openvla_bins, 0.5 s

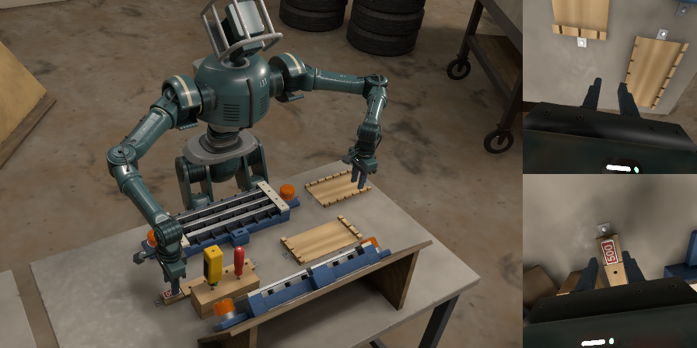R -260 320 1576, -6 78 62, -51 -56 65, 44. L 334 29 1897, -6 79 61, -43 -58 70, 30. Base. Camera 1296, 7 -79 -61

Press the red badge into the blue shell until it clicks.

128 130 129 128 127 127 101 128 128 128 128 128 128 70 128 128 128
